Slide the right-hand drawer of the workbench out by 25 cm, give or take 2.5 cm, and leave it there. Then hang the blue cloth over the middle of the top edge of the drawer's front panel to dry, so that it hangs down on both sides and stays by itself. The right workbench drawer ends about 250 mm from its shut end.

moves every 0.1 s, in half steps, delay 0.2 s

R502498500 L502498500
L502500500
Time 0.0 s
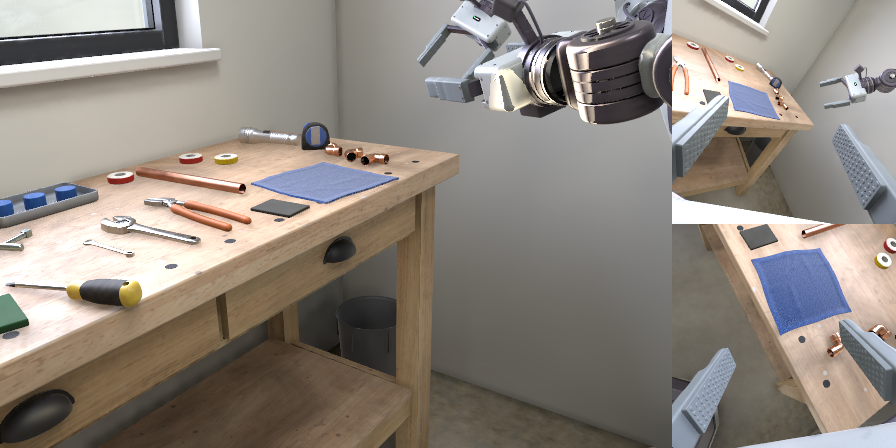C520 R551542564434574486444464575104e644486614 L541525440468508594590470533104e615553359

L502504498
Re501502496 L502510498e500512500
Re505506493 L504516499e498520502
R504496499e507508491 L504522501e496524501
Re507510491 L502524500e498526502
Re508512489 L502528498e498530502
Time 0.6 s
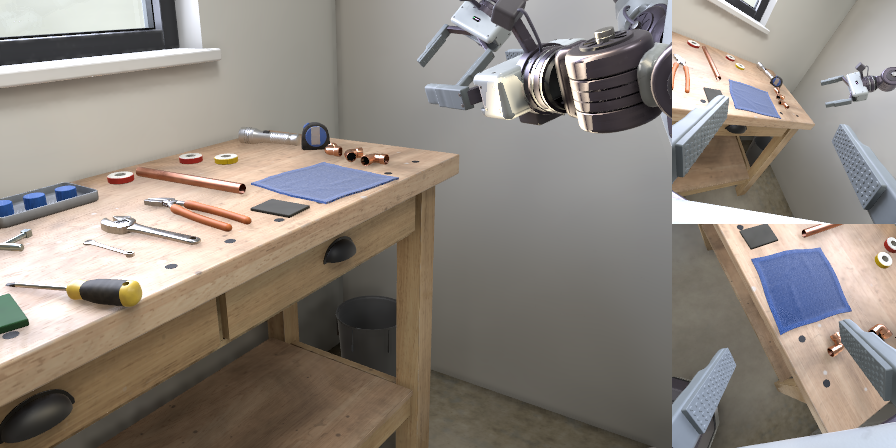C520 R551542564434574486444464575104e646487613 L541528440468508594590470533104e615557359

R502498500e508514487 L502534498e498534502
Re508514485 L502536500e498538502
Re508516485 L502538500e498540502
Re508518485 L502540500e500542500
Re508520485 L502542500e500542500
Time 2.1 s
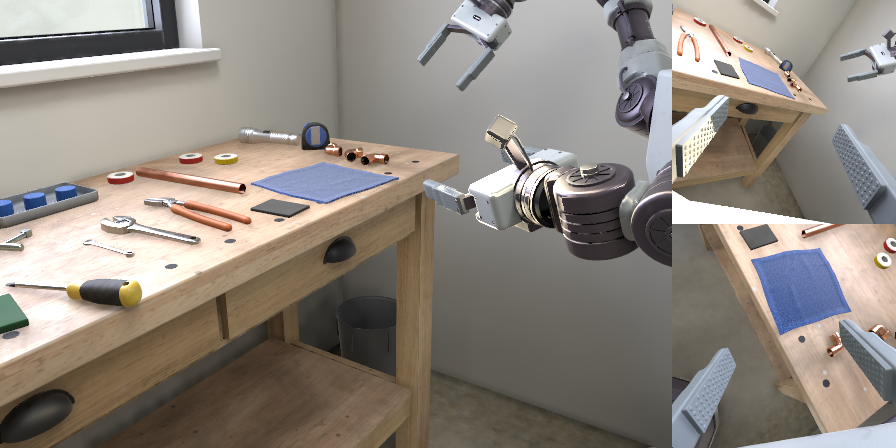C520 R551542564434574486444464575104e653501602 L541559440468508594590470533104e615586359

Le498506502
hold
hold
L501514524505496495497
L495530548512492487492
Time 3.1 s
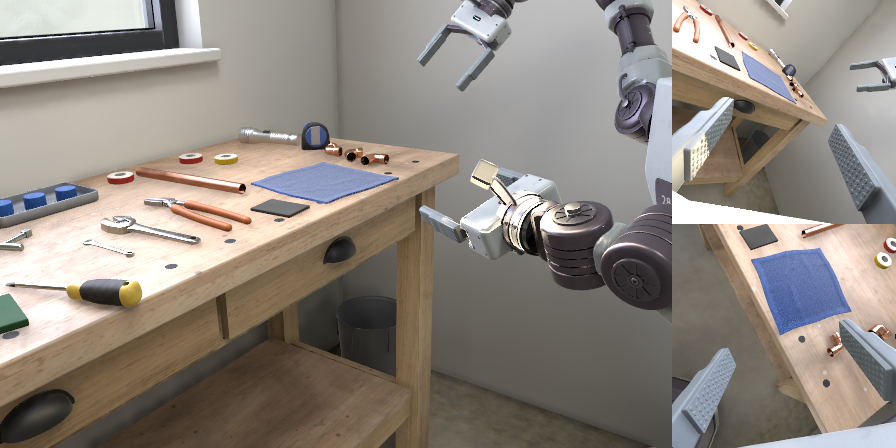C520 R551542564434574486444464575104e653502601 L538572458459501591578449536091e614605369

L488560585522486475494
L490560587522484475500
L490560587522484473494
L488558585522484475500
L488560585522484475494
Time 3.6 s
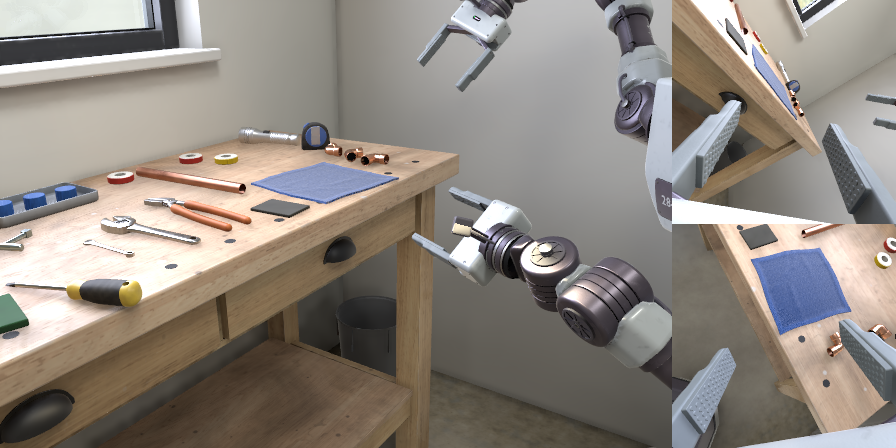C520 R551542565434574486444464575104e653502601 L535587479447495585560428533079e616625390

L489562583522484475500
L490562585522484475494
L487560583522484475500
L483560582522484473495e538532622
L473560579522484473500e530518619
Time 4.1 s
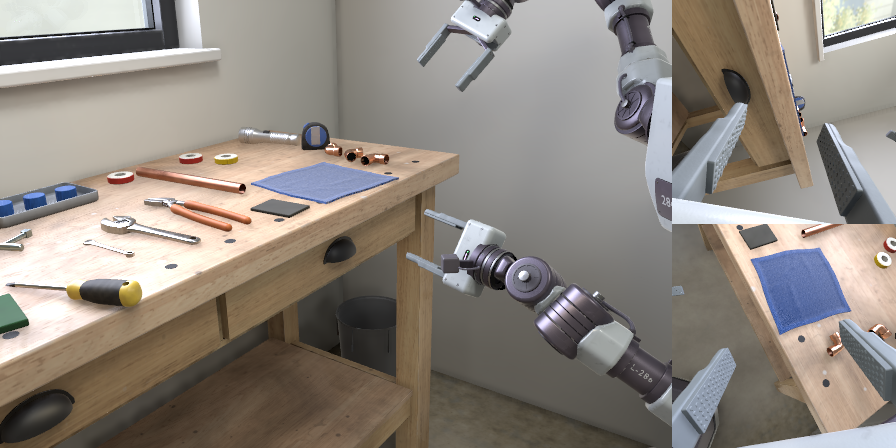C520 R551542565434574486444464575104e653502601 L531605505433493574534408522065e625640419

L468552570521486477500
L478530541512492486500e496496544
L492510513505496495500e478492485
Le468490455
L501500496500500500497e466488455
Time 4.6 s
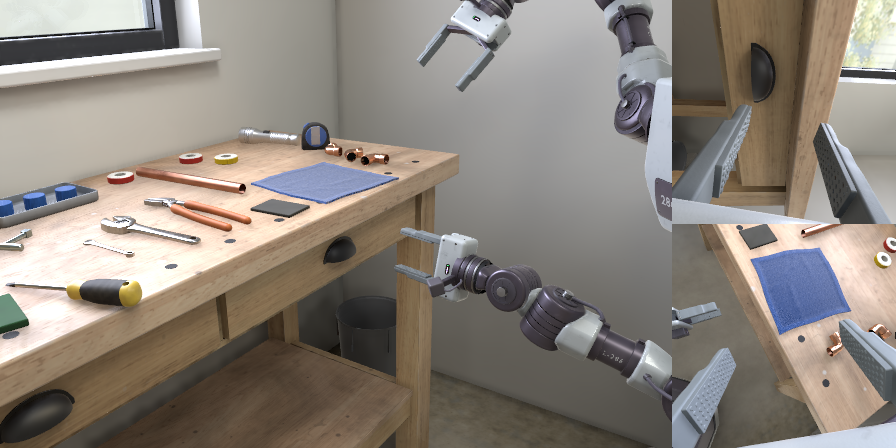C520 R551542565434574486444464575104e653502601 L526616520426496567515402511061e627641436

L481512518505496493500e470488500
L456530542514490484500e478486558
L460528543514490484500e480486558
L483514520e480488513
Le478490483
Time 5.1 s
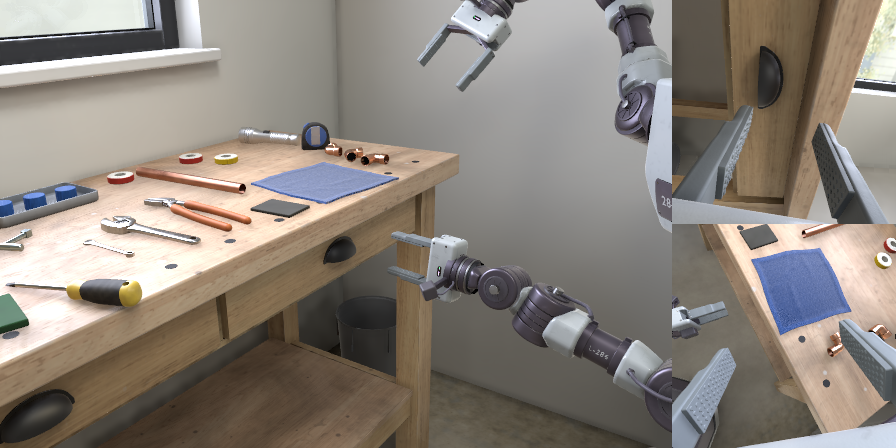C520 R551542565434574486444464575104e653502601 L520620525422498563507400505058e620638439

L492502501503498496500e479488493
L474510517507494491500e480484528
L471512522507494491500
L486508512
L498500500
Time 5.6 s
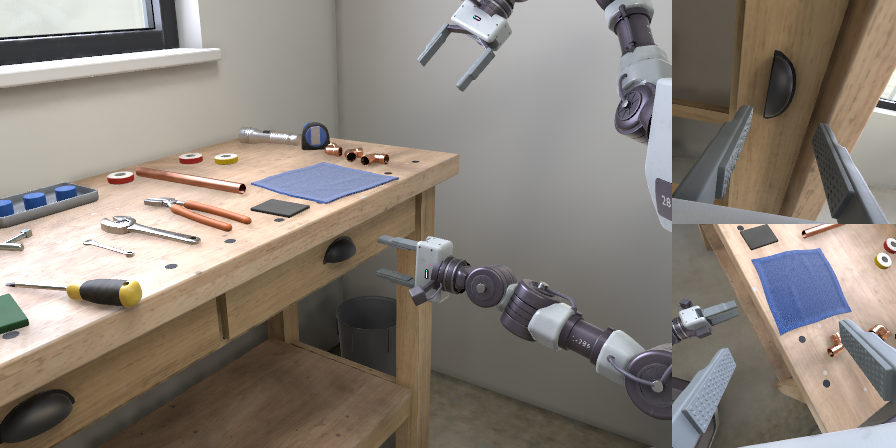C520 R551542565434574486444464575104e653502601 L514623530420500560501400501058e615635442

hold
hold
hold
hold
L504496499
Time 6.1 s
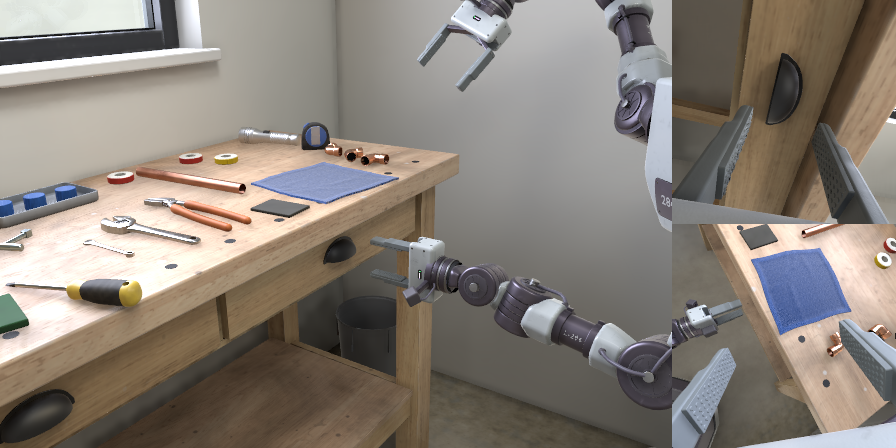C520 R551542565434574486444464575104e653502601 L514623530420500559500400500058e615635442

hold
hold
hold
hold
Le482492485
Le464482469
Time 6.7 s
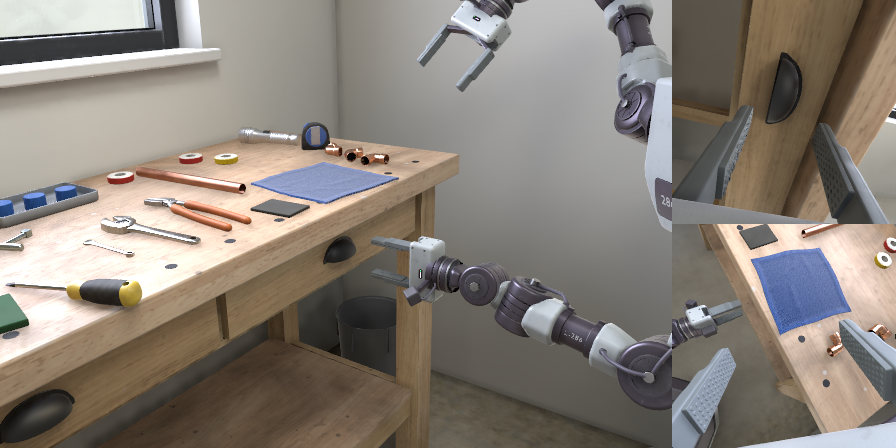C520 R551542565434574486444464575104e653502601 L514623530420500560500400501058e615635442

Le455474462
Le456472466
L502498500e456468470
Le455466474
L498498502e460464484
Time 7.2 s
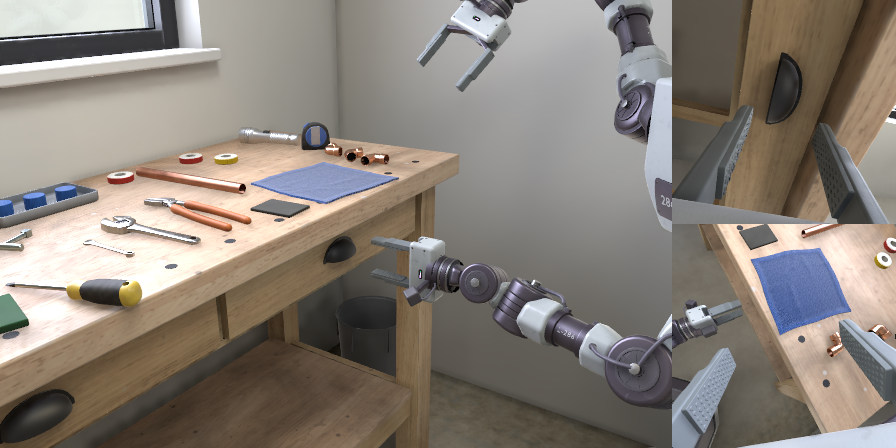C520 R551542565434574486444464575104e653502601 L514623530420500559500400500058e605629433

L482498512e469472508
L466496524e475476533
L453496534e477474551
L449494535e476466557
L460498529e479468550
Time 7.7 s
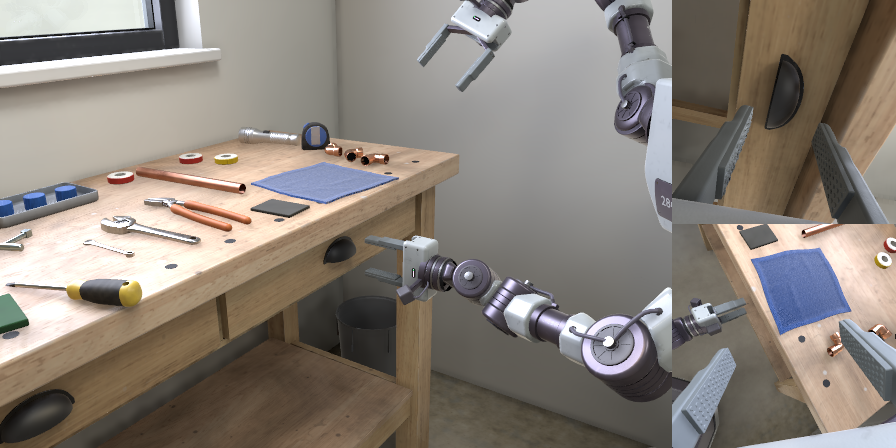C520 R551542565434574486444464575104e653502601 L507623534420500559500400500058e596621437

L469498522e484472542
L473498519
L480498515
L491498507
hold
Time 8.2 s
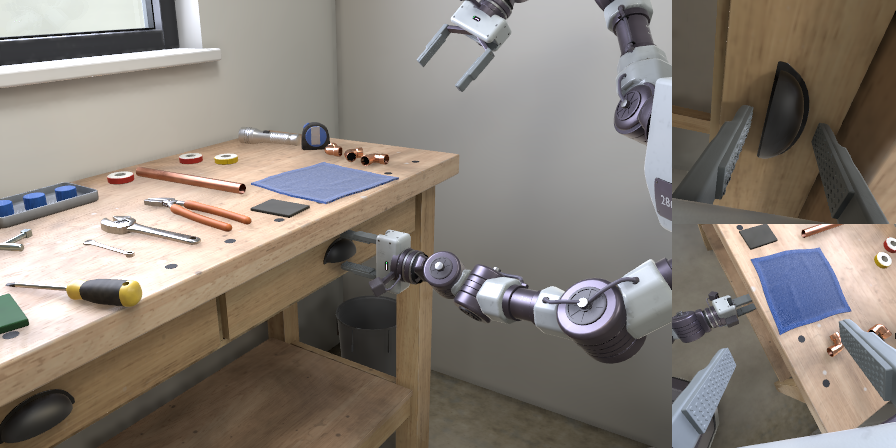C520 R551542565434574486444464575104e653502601 L498623541420500560500400500058e593614448

L502498498500500500460
L502498498502500500460
L502496498502500500460
L502496498500500500460
L502498498500500500460
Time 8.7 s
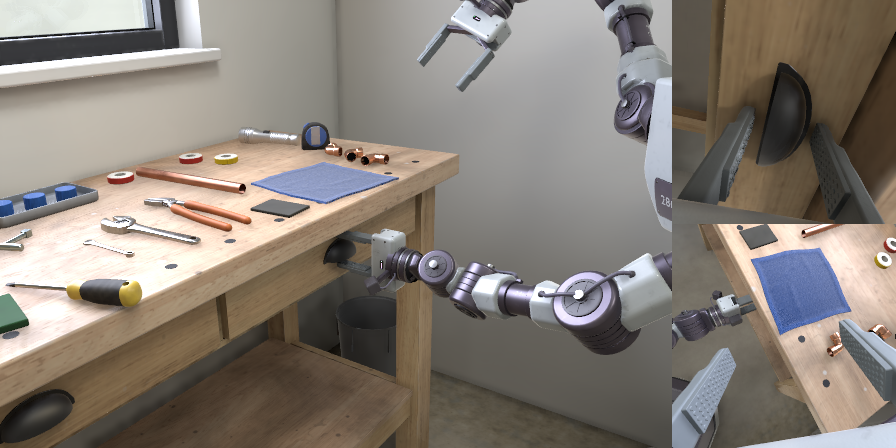C520 R551542565434574486444464575104e653502601 L497623541420500560500400500041e593614449

L502500498
hold
hold
hold
L514500490
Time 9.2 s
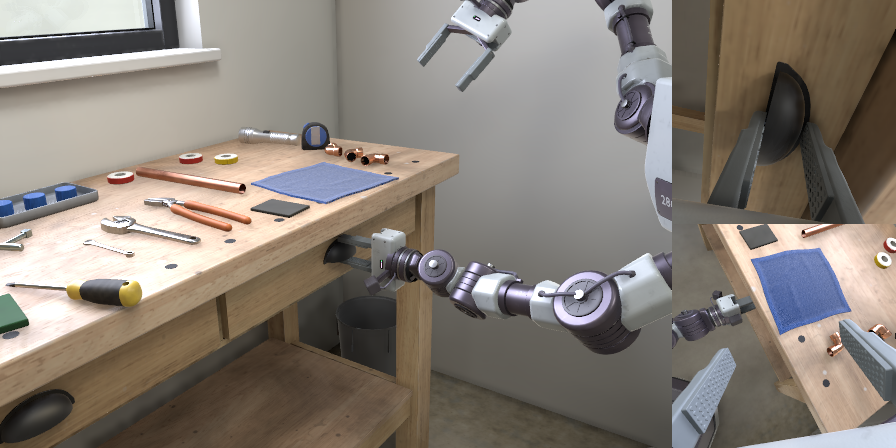C520 R551542565434574486444464575104e653502601 L497623541420500560500400500033e593614449

L529500478
L556500459
L579500442
L594500432
L601500425
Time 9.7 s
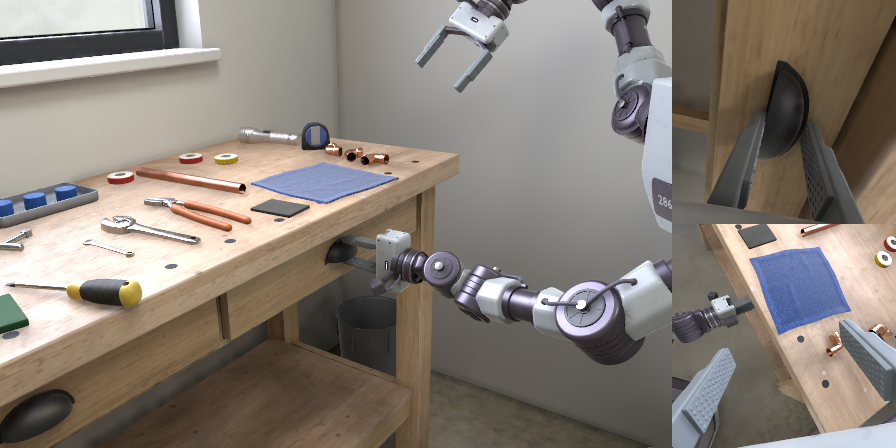C520 R550542565434574486444464575104e654502601 L505623536419500559500400500033e595619438

L597500428
L590500436e539526423
L587500437
L590500436
L585500437
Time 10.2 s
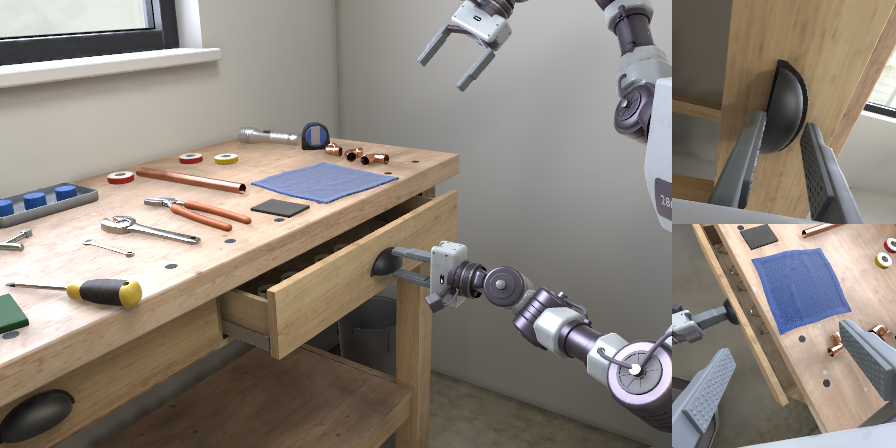C520 R551542565434574486444464575104e653502601 L529623518419500559500400500033e606628415

L579500442
L563500454
L549500464
L531500478
L516500488
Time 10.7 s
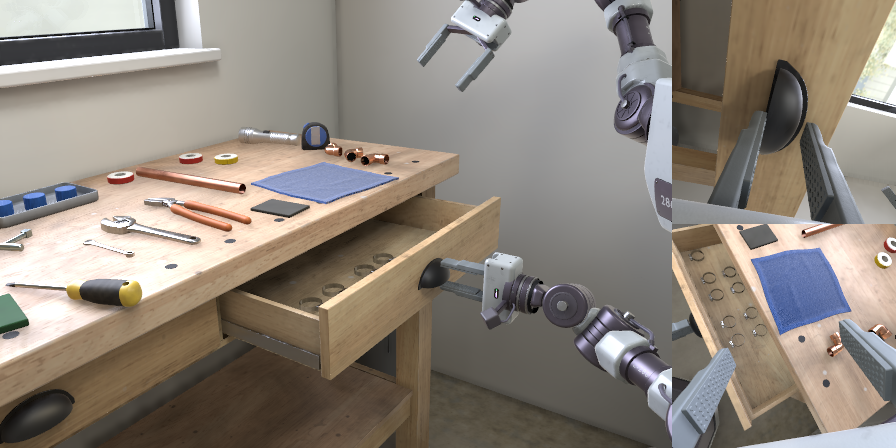C520 R551542565434574486444464575104e653502601 L546623505420500559500400500033e618633402

hold
hold
L514500490
L520500485
L525500483
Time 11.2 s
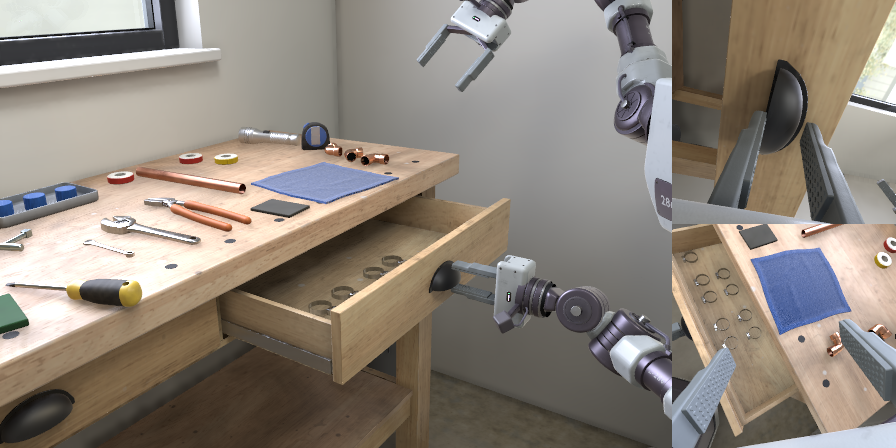C520 R551542565434574486444464575104e653502601 L548623504420500559500400500033e620633401

L523500483
L518500488
hold
hold
L507500495
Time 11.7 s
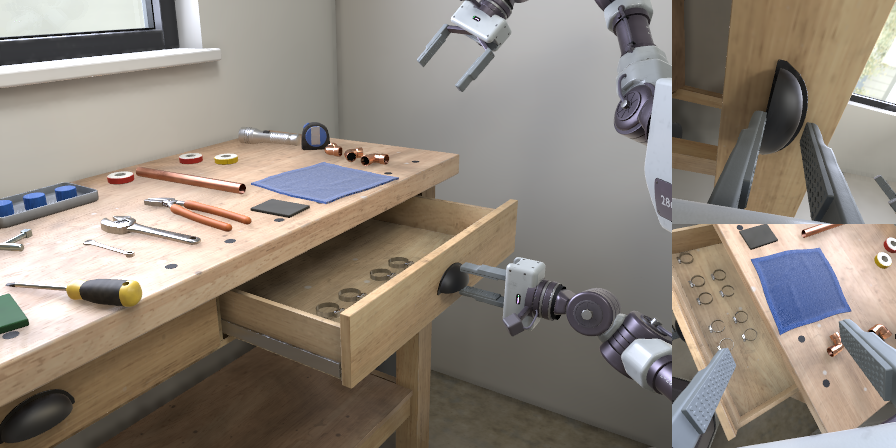C520 R551542565434574486444464575104e653502601 L551623502420500559500400500033e622633399

L507500495500500500525
hold
hold
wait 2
R502500498
R498500498500500500493 L506498497
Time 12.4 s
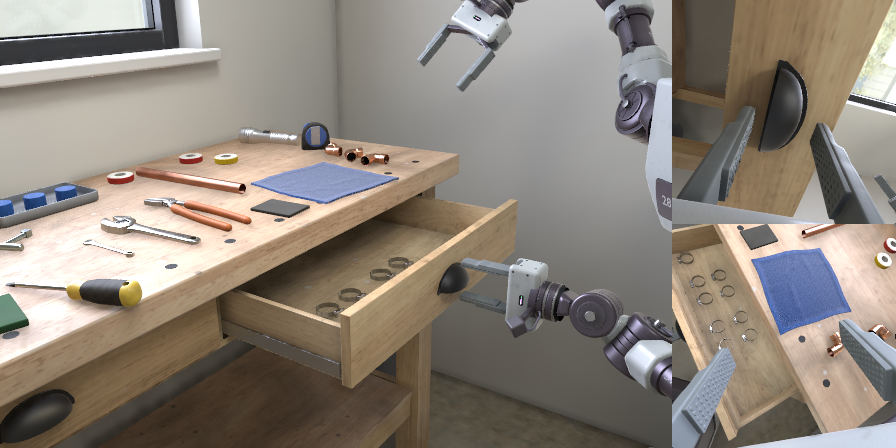C520 R551542564434574486444464575104e653502601 L552623501420500559500400500058e623633398

R480514495494498501500 L525498481e512498484
R458532494488494500482 L543498464498500500505
R434550495482490500500 L544496441490500501500
R420558495478488499485 L535490422480498501509
R414564494476488499500 L505486416472496500500
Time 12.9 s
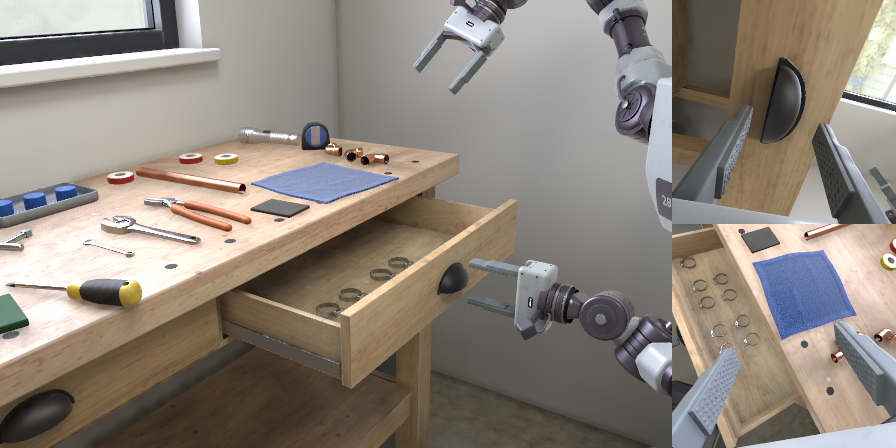C520 R542548564435573478441470575086e645507606 L558623494420502559500400503063e628632391

R414564492476490501485 L476482422466496501500
R415564486476490501500 L462482424464496501500e459424430
R418564481474488500492 L460482424462498501505
R424564467474488500500 L462482424462498501500
R431562456476488501500 L462480422461496503504
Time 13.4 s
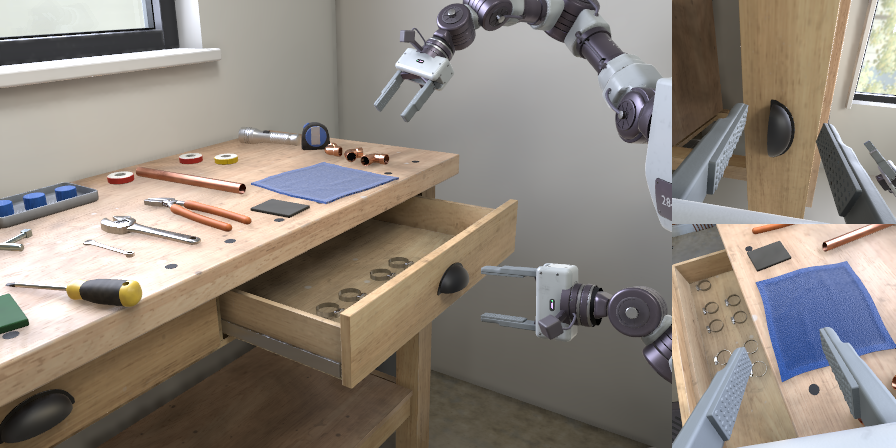C520 R519566561440566455433489573062e624520611 L553619473418519554500406534072e623616372

R448550454480490501500 L462480422462496501500
R467534461484494502500 L462480422462496501503
R485514476 L464480422464496501500
R497502490 L468482425466496501500
L474486438470498500500
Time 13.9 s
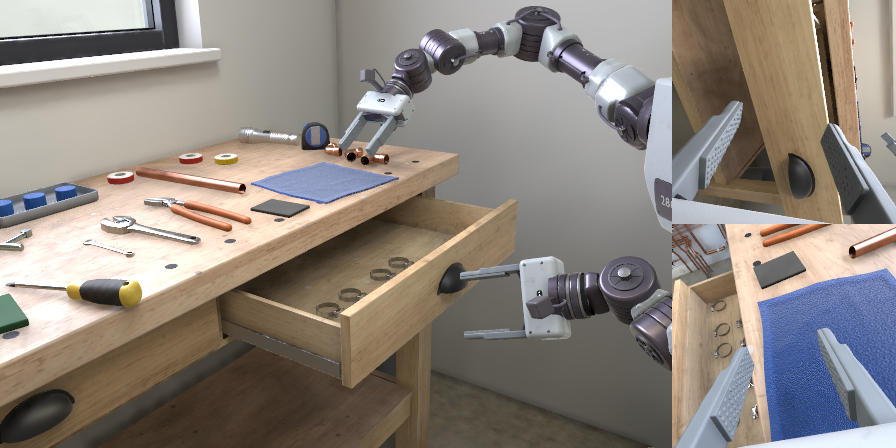C520 R506579553444558441428500569062e610527609 L542614453416534541500423564079e617588357

L480490453476498499500
L489494474e490458497
L497498492
hold
hold
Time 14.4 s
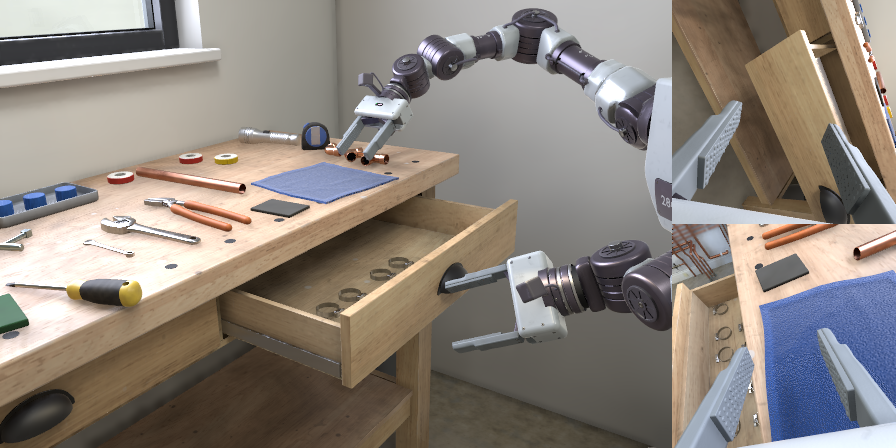C520 R506579552443557441428500569062e610527609 L537611442415540534499435576079e616574354

hold
hold
R504496499
hold
R504496499
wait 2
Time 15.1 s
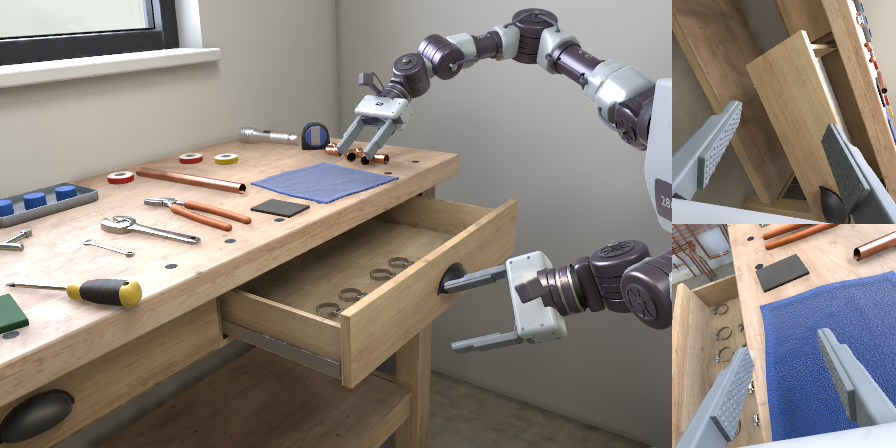C520 R506578552443557441428500569062e610527609 L537612443415541534499435576079e616574354

hold
R495520491
R488544482
R485558480
R484558482
R492544487
R499530494500500502490
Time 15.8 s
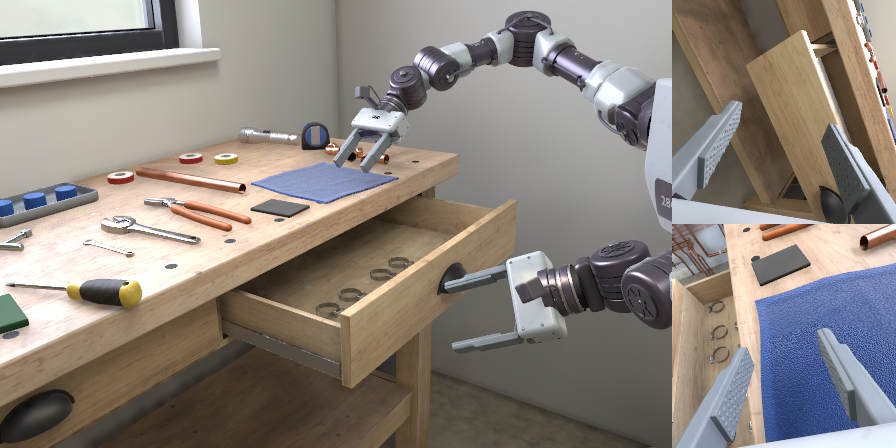C520 R503588549444558441428500569062e604529607 L537612443415541534499435576079e616574354

R502514498
R502506498500500500490
R500508498500500498490
R498506498500500498490
R500508498500500498490
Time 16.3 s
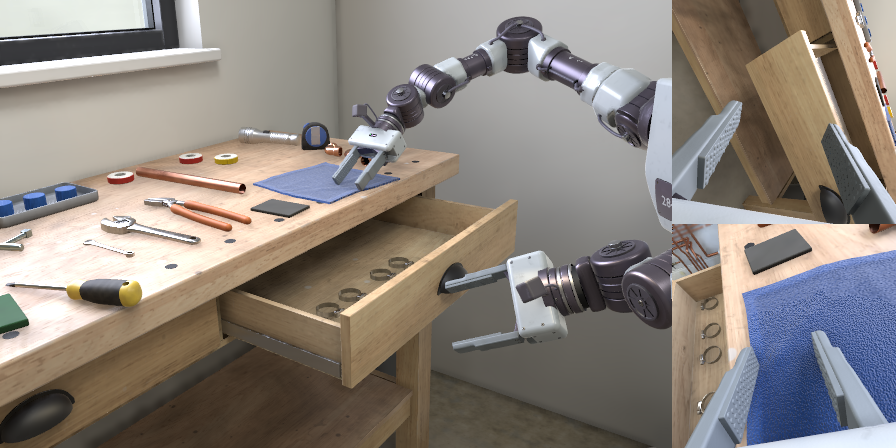C520 R502593547443557440428500569047e602531606 L537611443415540534499435576079e616574354

R500506498502500498490
R500506498502500498490
R500508498500500498490
R502506498500500500490
R502508498500502500490
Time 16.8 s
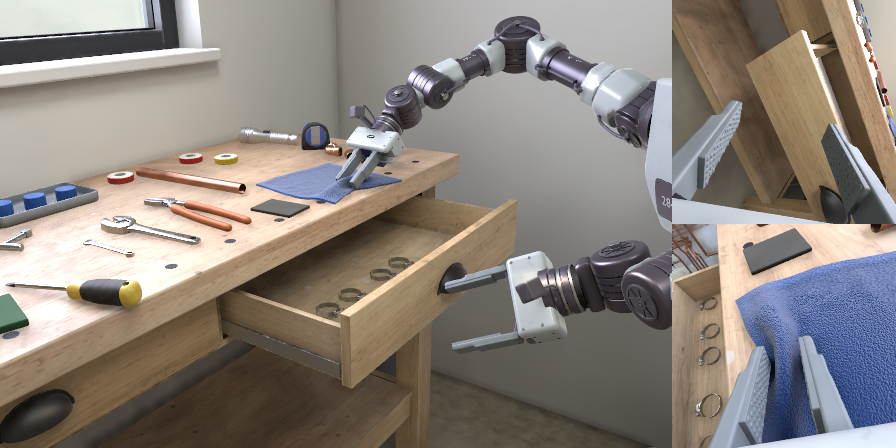C520 R501594547443557440427500569026e601531606 L537612443415540534499435576079e616574354

R503508496500500498491
R500508498502500498493
hold
R502504500
R504490499500500498500
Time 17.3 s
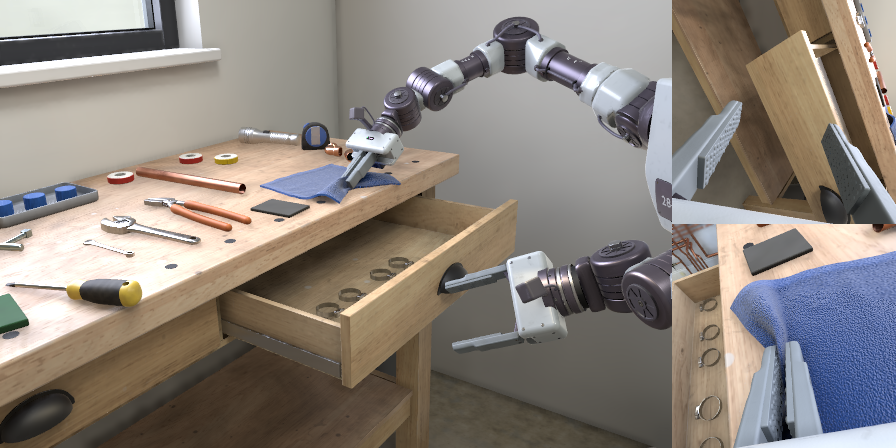C520 R501594546443557441428499569006e600531605 L537612443415540534499435576079e616574354

R506472497
R514456490500500500490
R522448485
R524454485
R520468487
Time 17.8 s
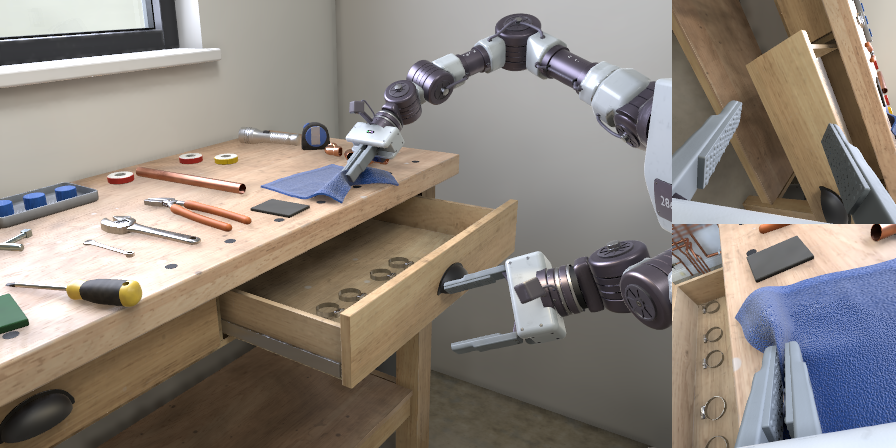C520 R502589545443557441428500569005e603528606 L537612443415541534499435576079e616574354

R511484493
hold
hold
R502498498
hold
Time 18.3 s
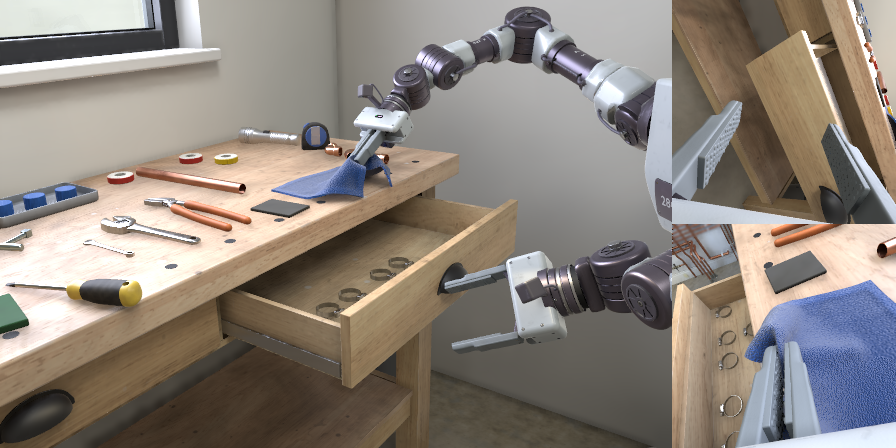C520 R505583543443557441428500569005e606526606 L537612443415541534499435576079e616574354

R509498493
R523496477500496500500
R540496457502492498500
R557496437502488498500
R569496425502486498500e502494498
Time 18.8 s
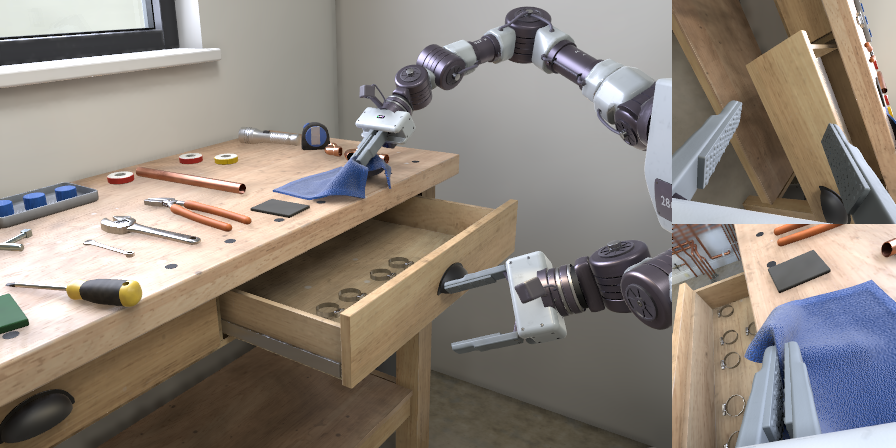C520 R508583540444557440427500568005e607525606 L537612443415541534499435576079e616574354

R573498421502484498500e499492496
R573502421502484498500
R573506421500484498500
R573508423500484498500
R573510425502484500500
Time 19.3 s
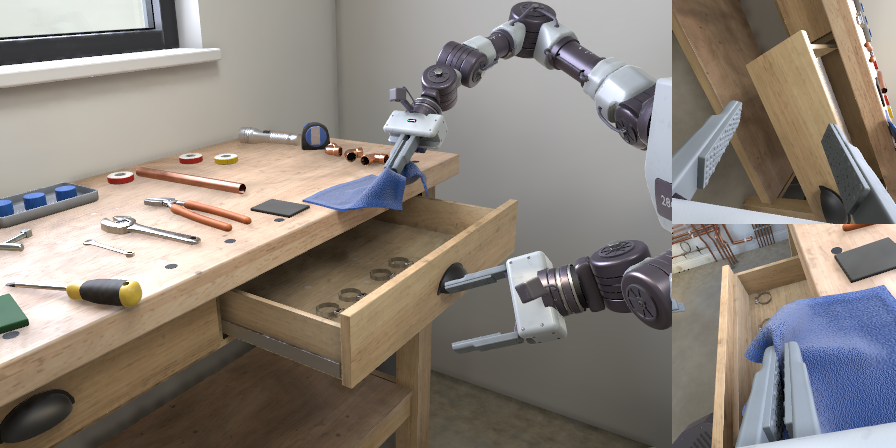C520 R528584518454560434418500557005e607522605 L537612443415541534499435576079e616574354

R570516429502486500500
R565528438500486498500
R557540451500486498500
R549548464502488498500
R542550471502490500500
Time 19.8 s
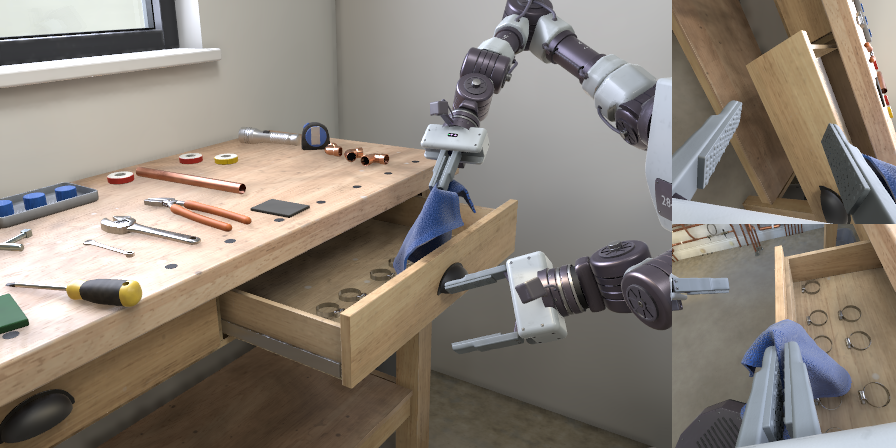C520 R543589501462561430412500547005e601519599 L537612442415540534499435576079e616574354

R538550475500492500500
R531548480
R525542483
R520532487
R513516494
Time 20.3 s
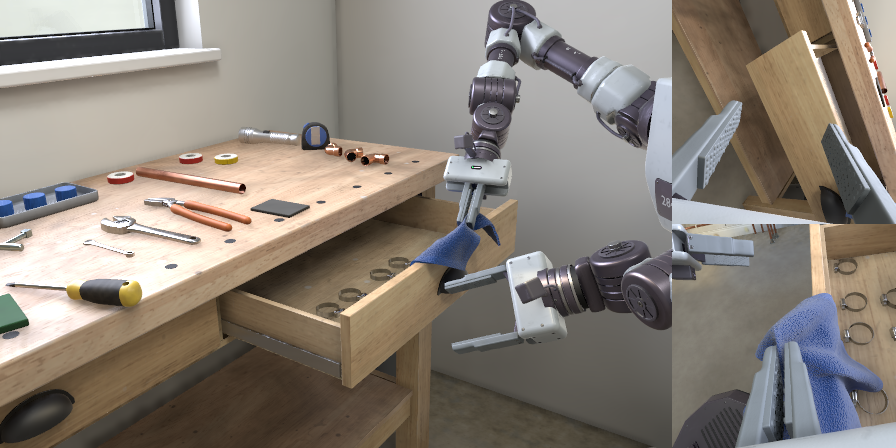C520 R553603494467562428409500542005e592524596 L537612443415541534499435576079e616574354

R506504499
hold
hold
hold
hold
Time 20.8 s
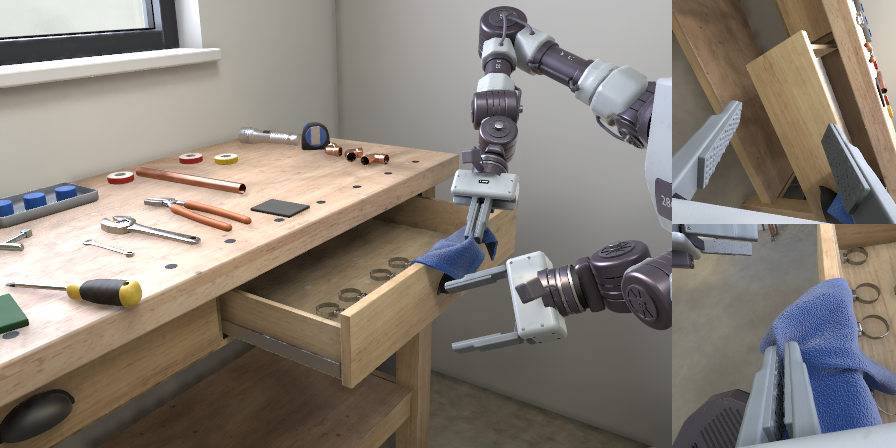C520 R555606493467561428409500542005e590526595 L537612443415540534499435576079e616574354

hold
hold
hold
hold
hold
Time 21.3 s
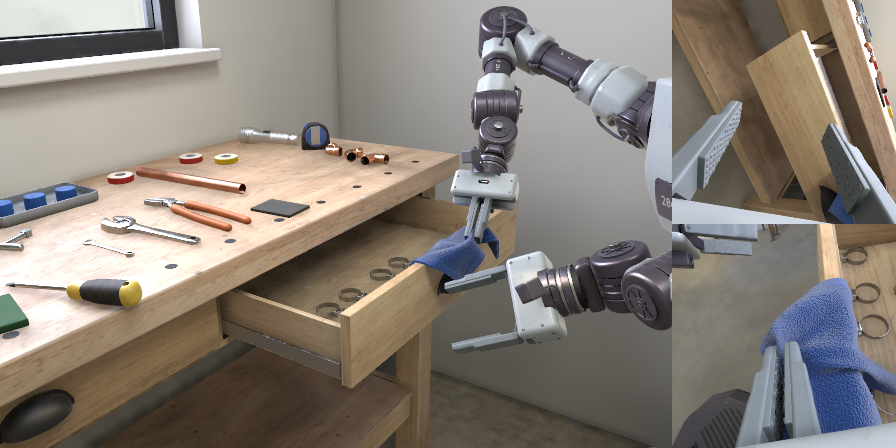C520 R555606493467562428409500542005e590526595 L537612443415540534499435576079e616574354

hold
hold
hold
hold
hold
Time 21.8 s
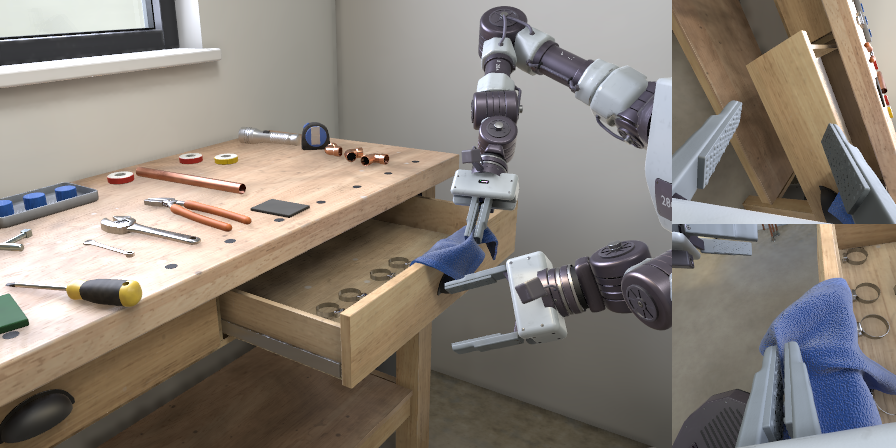C520 R555606493467562428409500542005e590526595 L537612443415540534499435576079e616574354

hold
hold
hold
hold
hold
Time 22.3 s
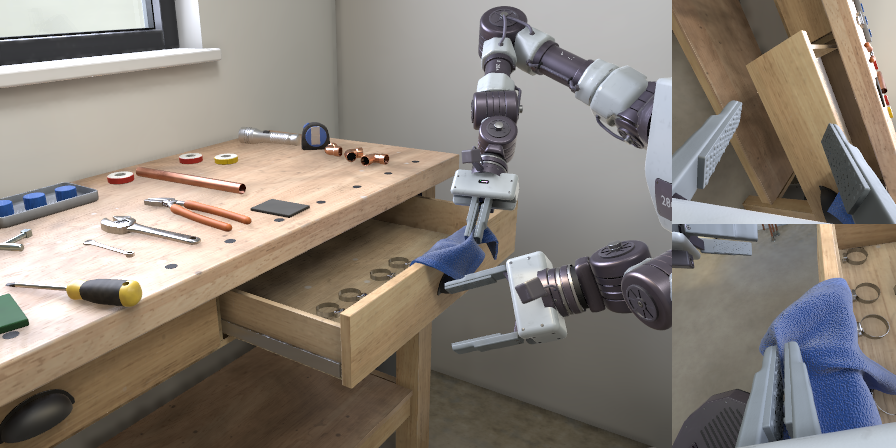C520 R555606493467562428409500542005e590526595 L537612443415540534499435576079e616574354

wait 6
R502498500500500500525
hold
hold
hold
hold
hold
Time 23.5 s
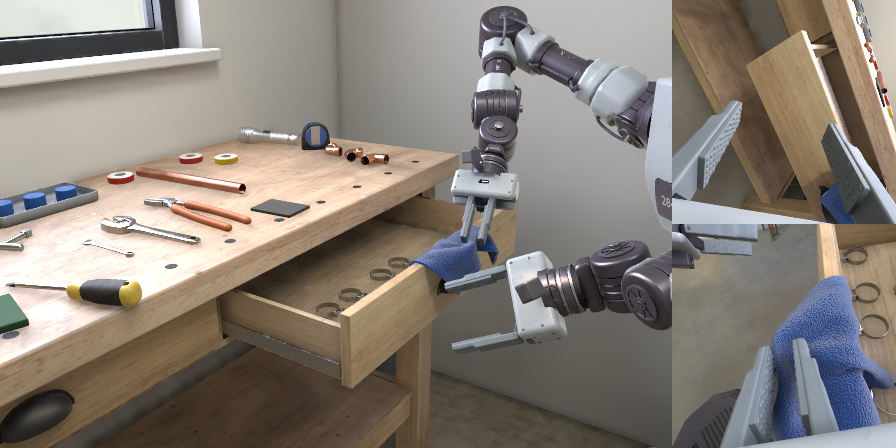C520 R555606493467562428409500542030e590525595 L537612443415540534499435576079e616574354

R502496500500500500508
R504478499
R505456497500500500519
R505430497
R502412500500500500513
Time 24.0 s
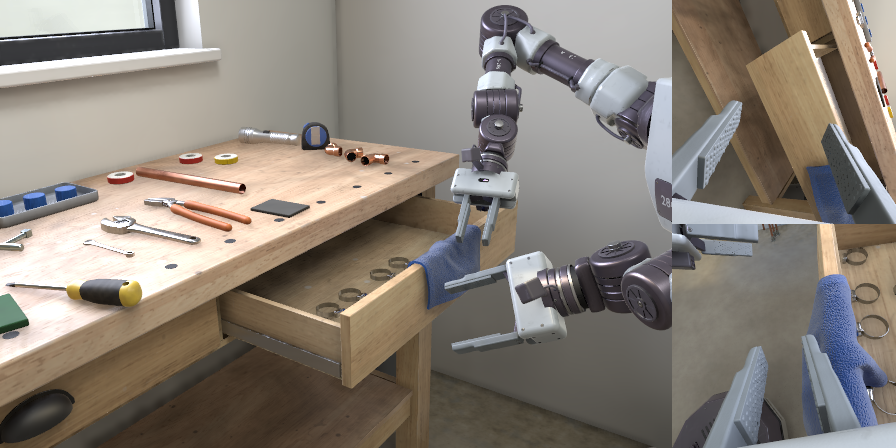C520 R555603493467562428409500542041e592522595 L537612443415541534499435576079e616574354

R497402504
R495406505500500500508
R495424503
R496444501
R498470502
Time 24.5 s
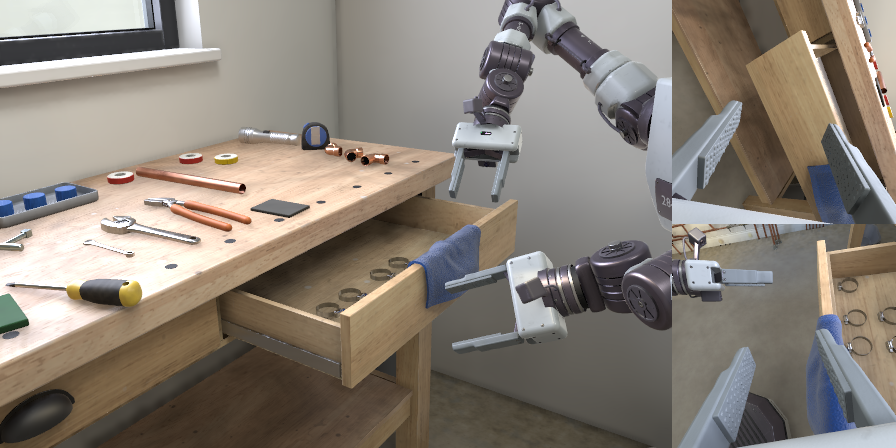C520 R554578493467562428409500542062e606509596 L537612443415540534499435576079e616574354

hold
R502498500
hold
hold
hold
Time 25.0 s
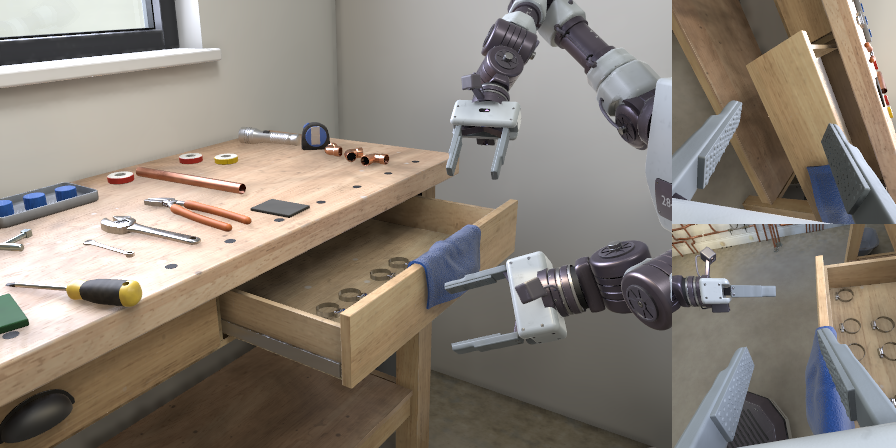C520 R554575494467562428409500542062e608508596 L537612443415541534499435576079e616574354

hold
hold
hold
hold
hold
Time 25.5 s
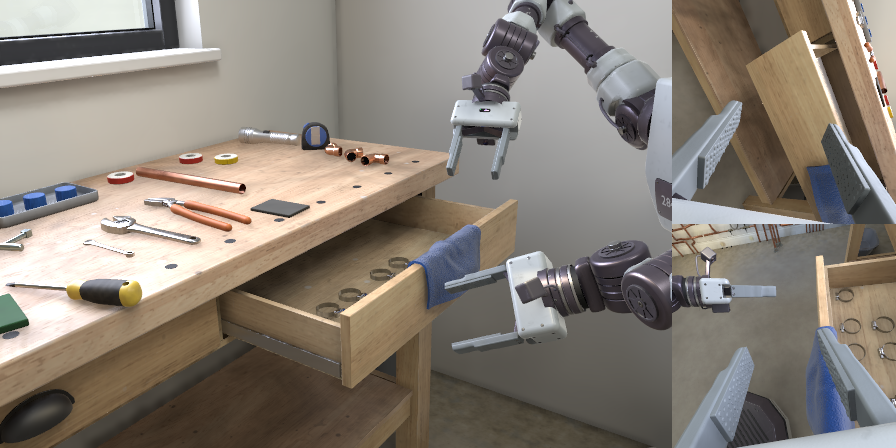C520 R554575493467562428409500542062e608508596 L537612443415540534499435576079e616574354

done
